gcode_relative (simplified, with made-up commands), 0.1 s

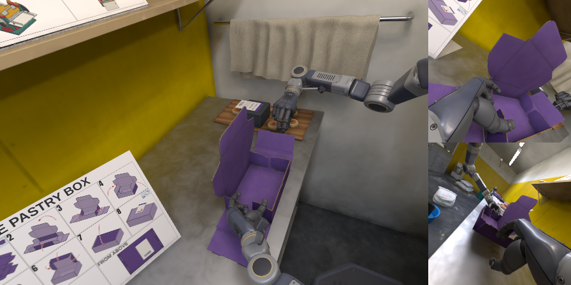R 483 -269 97, 3 46 -89, 6 89 46, 48, tips 15 15 124, 24 78 125, 6 78 125, -10 40 66, -22 39 60. L 482 81 62, 3 -97 -24, -100 -4 3, 47, tips 22 -3 125, 18 -88 126, 6 -43 73, -10 -41 65, -21 -39 59. Base. Camera 295 493 640, 45 -65 -61, -87 -49 -12

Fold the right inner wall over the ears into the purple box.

T1 G91 G1 X0.1 Y0.0 Z-0.9 A0.0 B0.0 C0.0 S48.0
T2 G91 G1 X0.0 Y0.0 Z0.0 A0.0 B0.0 C0.0 S48.0
